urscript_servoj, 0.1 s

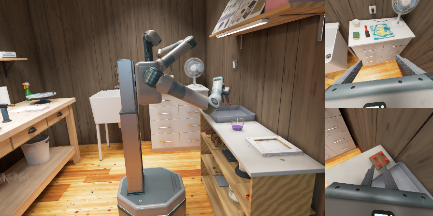R joints 58 -1 -56 84 -142 78 18, 707 192 886, 43 46 -78, 73 -69 0, 32. L joints 122 8 74 137 -73 -68 102, 229 711 1142, 22 66 -72, 98 -17 14, 128. Torso joints 662. Base. Camera 44 -1502 1303, 6 97 -25, 100 -7 -5
servoj([1.0048, -0.0227, -0.9696, 1.4709, -2.4841, 1.3656, 0.3067]) # right
rq_move(192) # right
servoj([2.1274, 0.1389, 1.2929, 2.3996, -1.2730, -1.1822, 1.7763]) # left
rq_move(0) # left
set_torso([0.662])
set_base([0.000, 0.000, 0.0000])

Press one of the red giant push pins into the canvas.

servoj([1.0026, -0.0360, -0.9760, 1.4306, -2.4902, 1.3365, 0.2934]) # right
set_base([0.000, 0.000, 0.0003])
